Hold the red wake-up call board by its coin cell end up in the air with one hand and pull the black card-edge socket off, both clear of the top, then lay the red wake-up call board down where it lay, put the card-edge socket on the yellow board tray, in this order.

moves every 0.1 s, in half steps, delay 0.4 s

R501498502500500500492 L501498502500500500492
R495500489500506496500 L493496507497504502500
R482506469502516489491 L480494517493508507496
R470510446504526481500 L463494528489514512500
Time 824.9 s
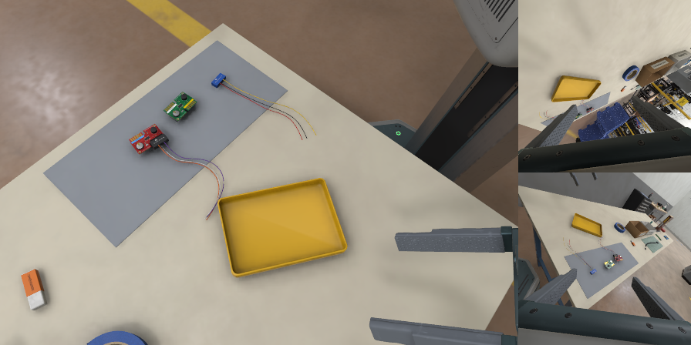C563 R486618417482559421407464494128e537633521 L541616274421559516455461420128e657633253

R459514429505532475496 L450494537485520514496
R455516422506538472500 L442492542485522517500
R452516419506540472492 L439490546483524518496
R454516418506540472500 L439488549481524519500
R455516415506540472496 L439488549481526519496
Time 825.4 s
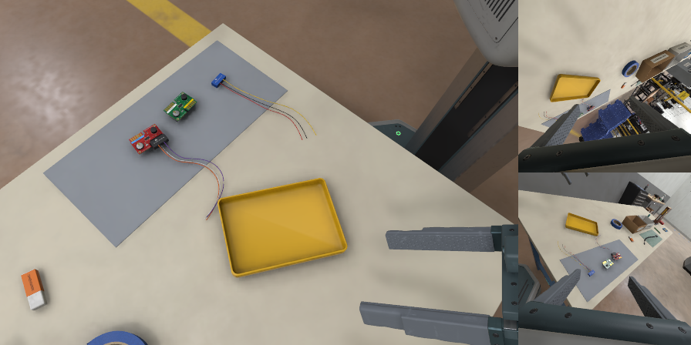C563 R482619410479562425404472504107e531633515 L536616278419556518452455425112e654633252

R456516414507542474500 L439488549481526519500
R455518412510542475492 L438490547481526519492
R458518408511542476500e448484374 L440490548482524521500
R458520406512542478491e452480367 L440490548482524521496
R462522401514544481500 L440490548481524519500
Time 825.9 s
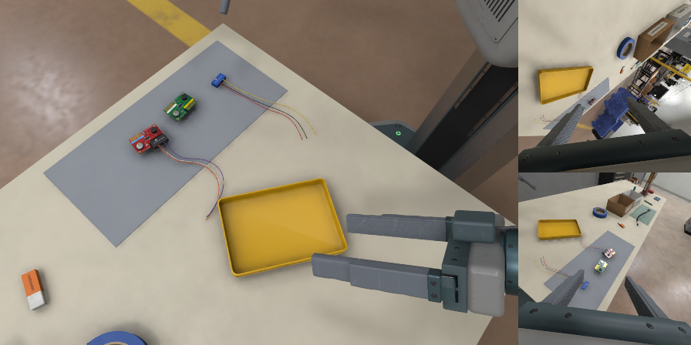C563 R472623393473571435405492530095e518631495 L523614287417549526446440441104e645629247

R464522397517544482496 L439488549481526519496
R467526393519544485500 L440488551481526519500
R465532390520542487492e469438363 L440488551481526519496
R463548395518538488500e480446377 L443490548483524518500
R459564407516530492496 L447490544483522518496
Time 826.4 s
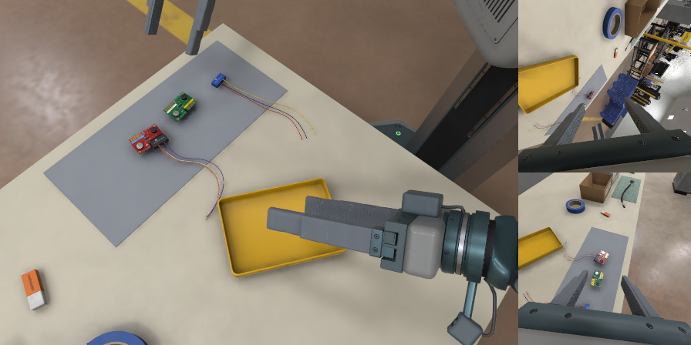C563 R463628373468581451418502557074e508627468 L510613297416542535446426459088e635623242

R460576431508520495500 L454492539486520516500
R465578453 L461492535488516515500
R475560476500504500500 L472494527492512510500
R486536490 L486494519
hold
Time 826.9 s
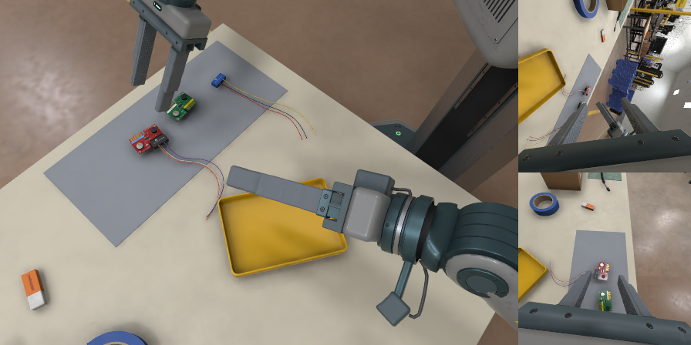C563 R455639352466589470435500576062e504618443 L498611306418536544451416477080e622619239

hold
hold
hold
hold
hold
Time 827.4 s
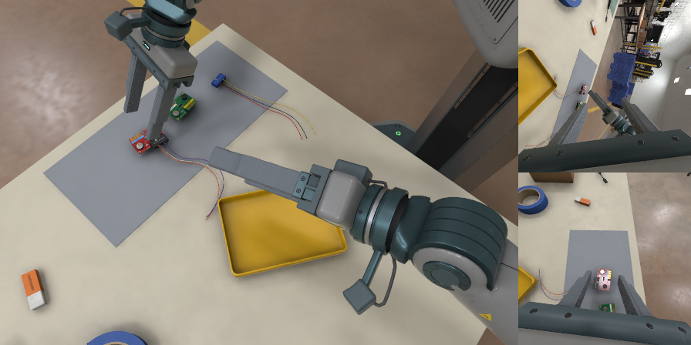C563 R451647348465589471436500577062e505620440 L494611309419534547453413483080e618620240

R503496505 L502496503
hold
R503496505 L503496505
hold
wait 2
R493520493500500500496
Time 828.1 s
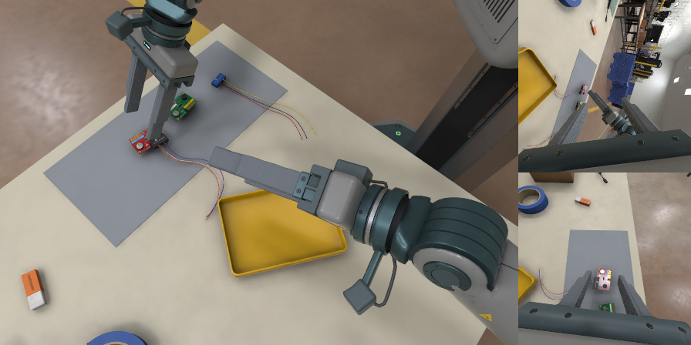C563 R451647348465589471436500577062e505620440 L494611309419534547453413483080e617621240

R484542486
R478556481
R478556481501500502496
R482546483
R487538487
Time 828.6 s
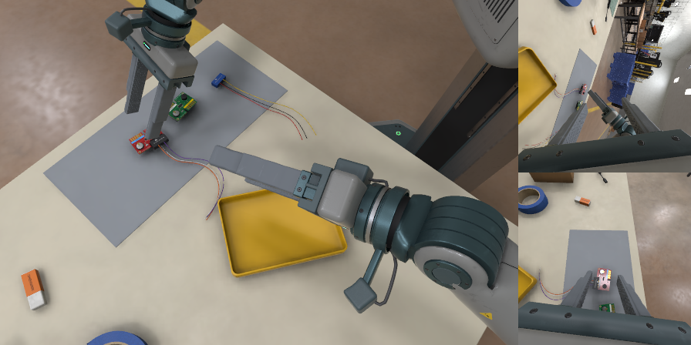C563 R450649348465589471436500577058e506620439 L494611309419534547453413483080e617621240

R488528493
R492522495
R496514498
hold
hold
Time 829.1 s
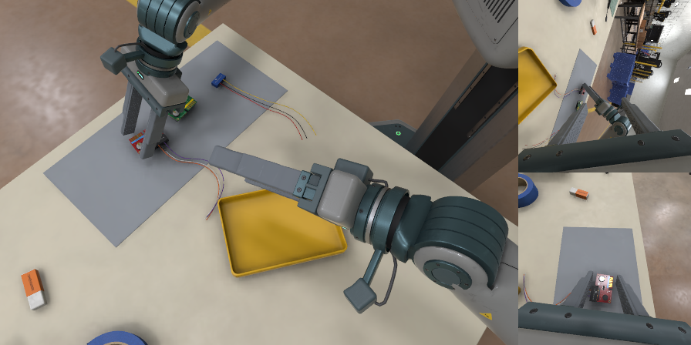C563 R446659344465589472436499577054e507623436 L494611309419534547453413483080e617621240

R501498502498500501460
R501496502498500501460
R502496503500500500461
hold
hold
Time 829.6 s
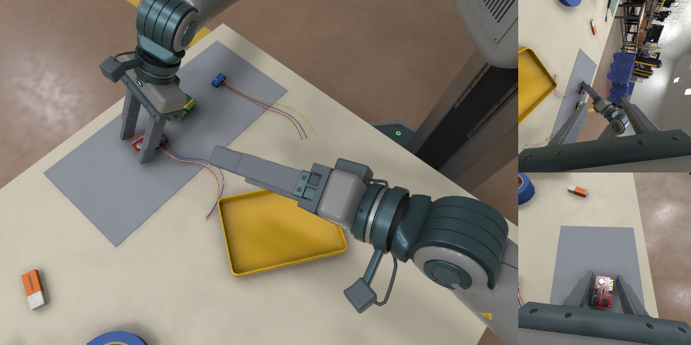C563 R445662343465589471436499577039e508623435 L494611309419534547453413483080e617621240

R501498502
hold
hold
hold
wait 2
R502476503 L492496517491502501487
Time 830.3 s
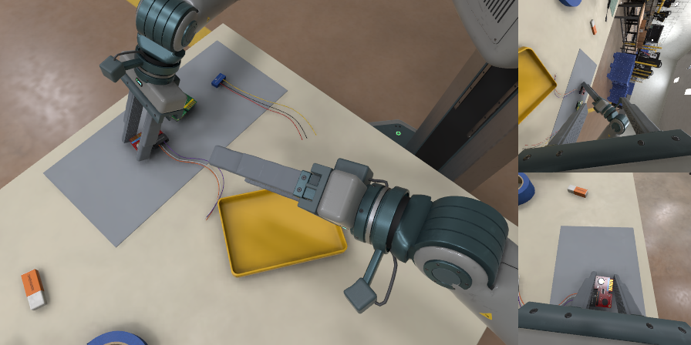C563 R445661343465589472436499577039e508623435 L494611309419534547453413483080e617621240

R502452503497500499500 L481494534482504502474
R501420502493502493500e488466489 L467492552473506503500
R503404501490504485500 L458490565469506503488
R504400500484508475500 L453492571466508506500
R506408498479508468500 L449492576466508506487
R506418498477510465500 L444496576463508505500
R506424498476510463500 L441498578464508504491
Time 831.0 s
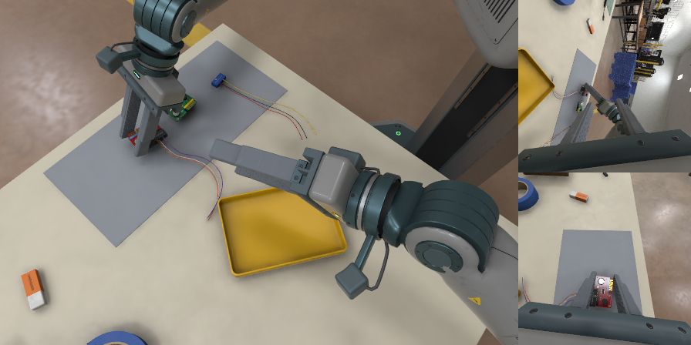C563 R445654344466589470437502577039e506619435 L491610314419538545454412492042e605623242

R504428500476510463500 L434504576467506504500
R504432500477510465500 L432510572472506504500
R506440498481508470500 L430518562479504504500
R506452498484506475500 L434524552485504503500
R504468500 L441526541491502501500
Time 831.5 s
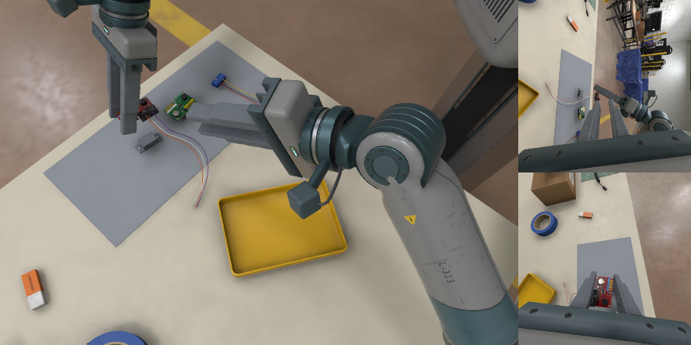C563 R446636343485590459445527579039e503609433 L479610329420546539457411517020e578626252

R503482501493502493500 L451524531
L470516519
L486508511498500501500
hold
hold
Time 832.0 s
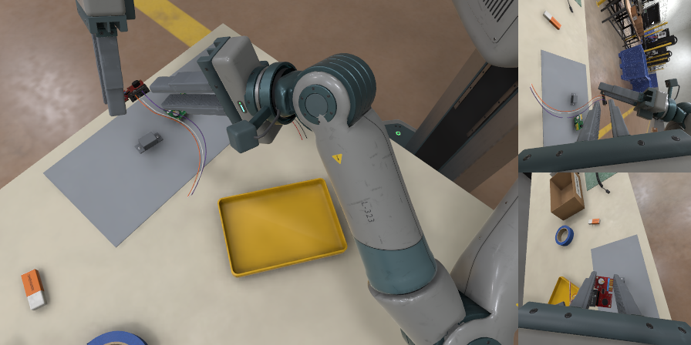C563 R446626342499586448455546577039e502604431 L465614340421549536459413529020e563629264

hold
hold
hold
hold
hold
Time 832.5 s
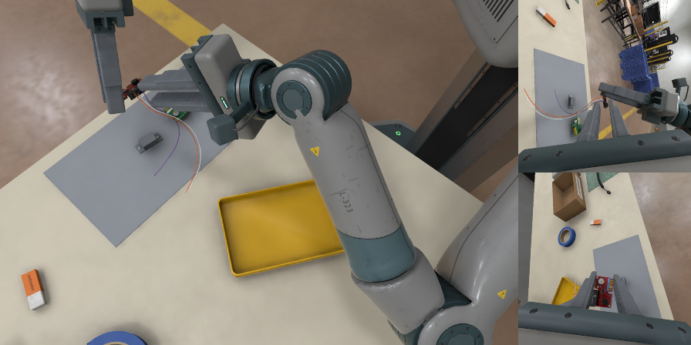C563 R446626342499585448456547577039e502605432 L462616342420549535460414530020e562630265

hold
hold
hold
hold
hold
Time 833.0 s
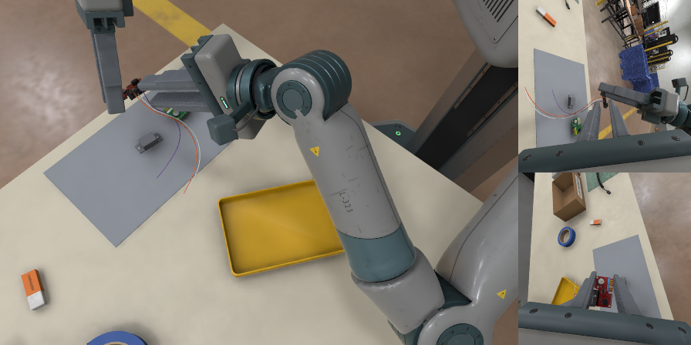C563 R446626342499585448456547577039e502605432 L462616342420549535460414530020e562630265

hold
hold
hold
hold
hold
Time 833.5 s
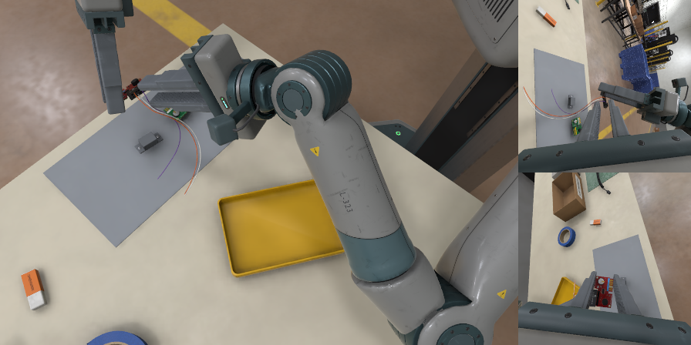C563 R446626342499585448456547577039e502605432 L462616342420549535460414530020e562630265

hold
hold
hold
L500498504
L494502513497498499500
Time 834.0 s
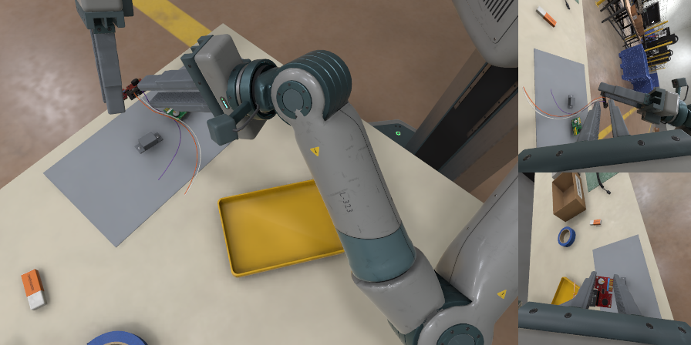C563 R446626342499585448456547577039e502605432 L462616342420549535460414530020e562630265

L488508522494498499500
L479512523
L475514516
L475510506497500499500
L481508500
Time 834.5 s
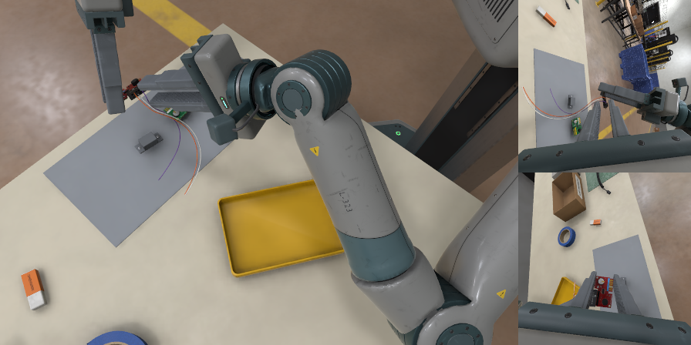C563 R446626342499585448456547577039e502605432 L462617343420550535460414531020e560630267

L488504500
hold
L499498503
L501498502500500500480
hold
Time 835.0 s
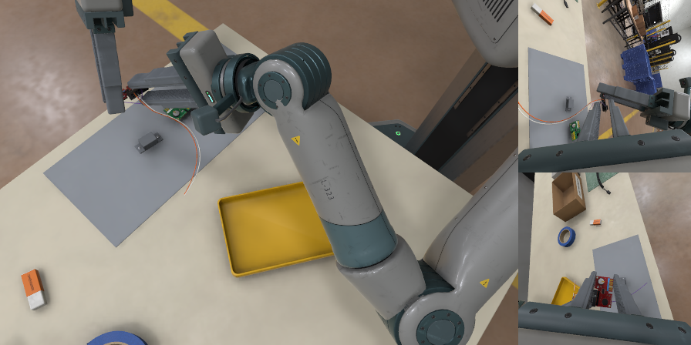C563 R446626342499585448456547577039e502605432 L457619345421551533459415533020e557630269

hold
hold
L502496503
hold
hold
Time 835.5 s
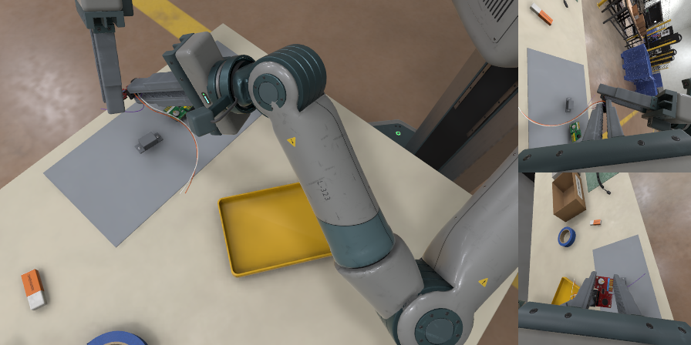C563 R446626342499585447456547577039e502605432 L456620345421551533459415533008e557631270

hold
hold
hold
L502496503
hold
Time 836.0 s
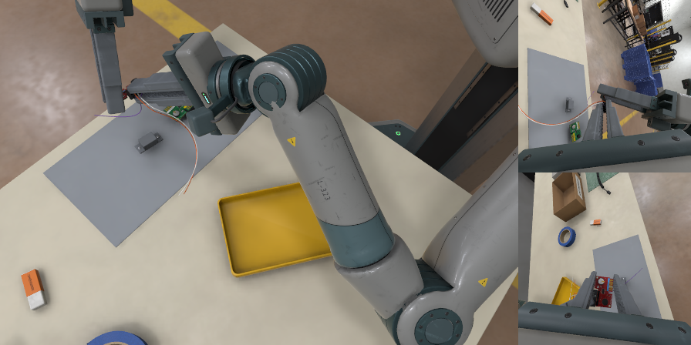C563 R446626342499585447456547577039e502605432 L456620345421551533458415532008e557631270

hold
hold
hold
hold
hold
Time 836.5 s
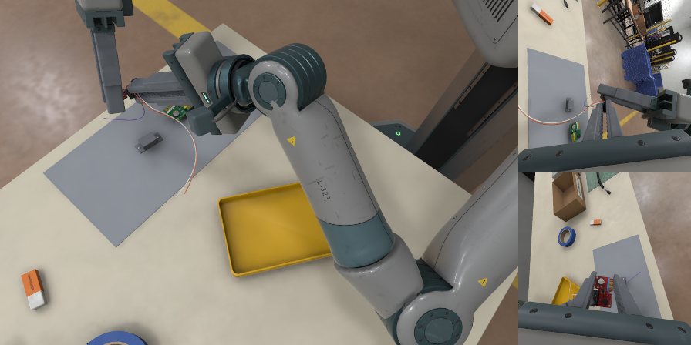C563 R446626342499585447456547577039e502605432 L456620345421551533458415533008e557630270

hold
hold
hold
hold
hold
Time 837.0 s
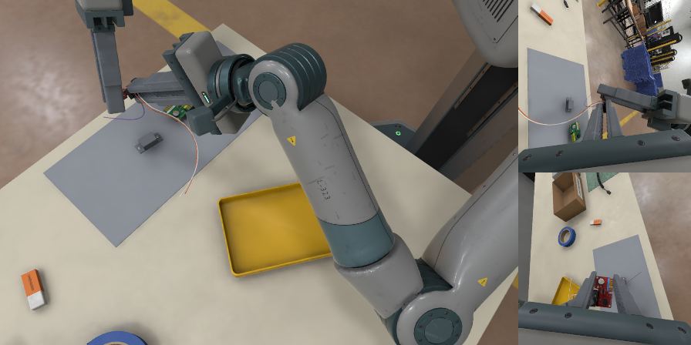C563 R446626342499585447456547577039e502605432 L456620345421551533458415533008e557630270

hold
hold
hold
hold
L504494500
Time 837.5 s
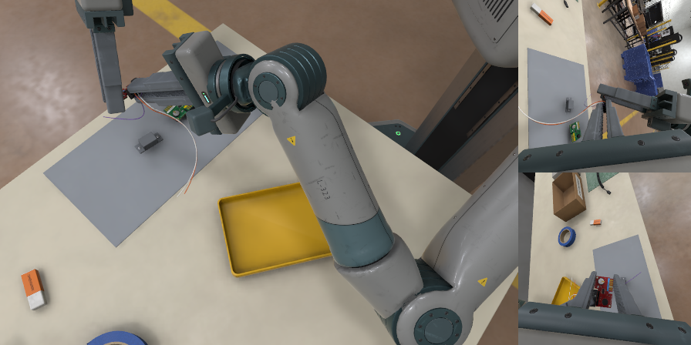C563 R446626342499585447456547577039e502605432 L456620345421551533458415532008e557630270

L507490496e503492491
L509488492
L510486489
L512484485
L512482482
L515480479
L518478476
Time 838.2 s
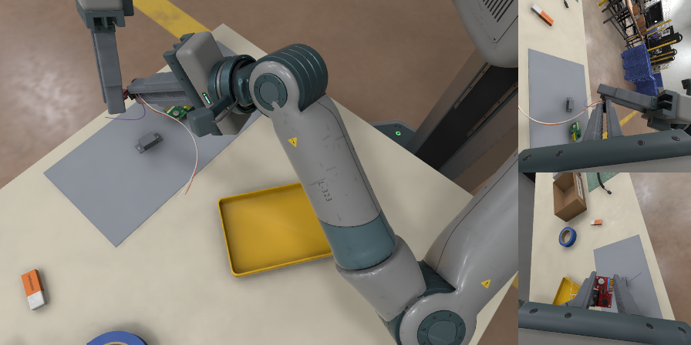C563 R447625341500585447456547576039e502605431 L457619344421552533458415533008e558629268

L518482476
L518482476
L514486481
hold
hold
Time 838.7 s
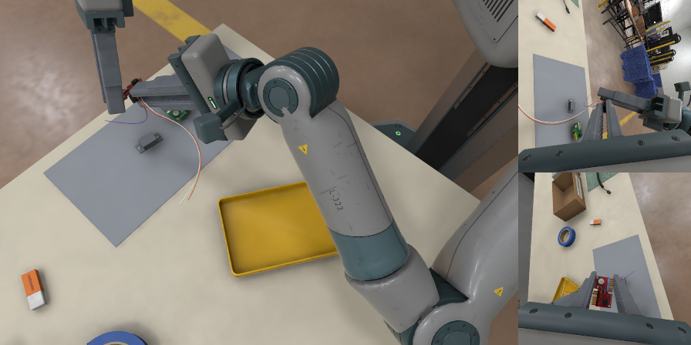C563 R446626342499585448456547577039e502605432 L459616340421551533459415532008e560627265

hold
hold
hold
hold
L503498501
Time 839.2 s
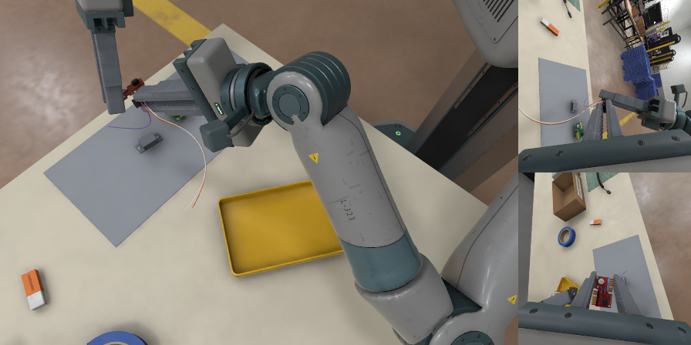C563 R446626342499585448456547577039e502605432 L461614337421551533459415532008e562626263

hold
hold
hold
hold
hold
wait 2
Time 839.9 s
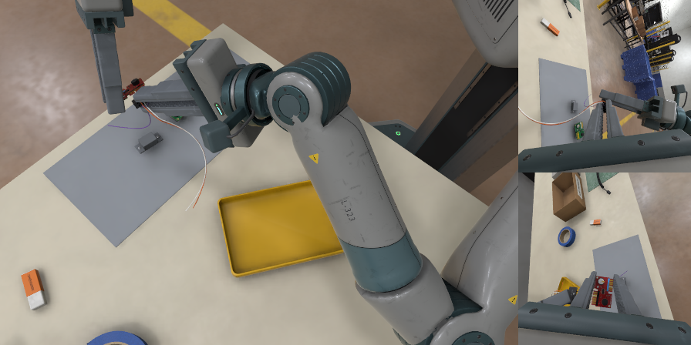C563 R446626342499585448456547577039e502605432 L461614337421551533459415532008e562626262

hold
hold
hold
hold
hold
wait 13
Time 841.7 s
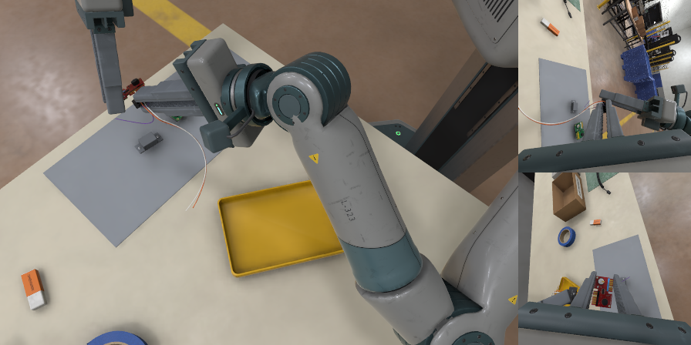C563 R446626342499585448456547577039e502605432 L461614337421551533459415532008e562626262

hold
hold
hold
hold
hold
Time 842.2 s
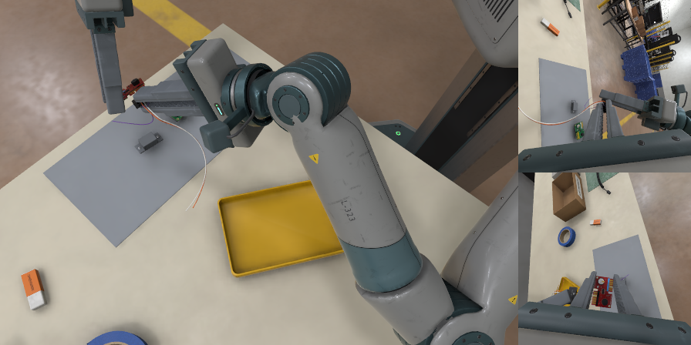C563 R446626342499585448456547577039e502605432 L461614337421551533459415532008e562626262

hold
hold
hold
hold
hold
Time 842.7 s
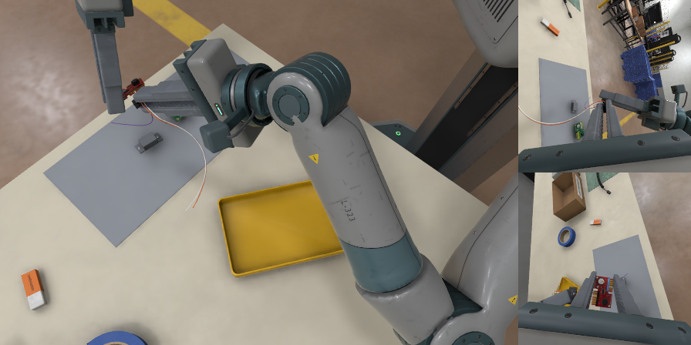C563 R446626342499585448456547577039e502605432 L461614337421551533459415532008e562626262

hold
hold
hold
hold
hold
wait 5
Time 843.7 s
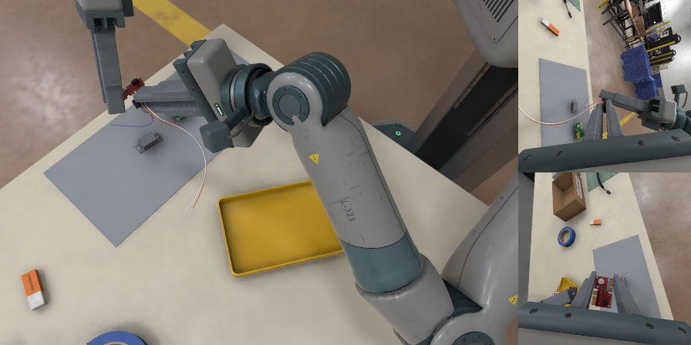C563 R446626342499585448456547577039e502605432 L461614337421551533459415532008e562626262

hold
hold
hold
hold
hold
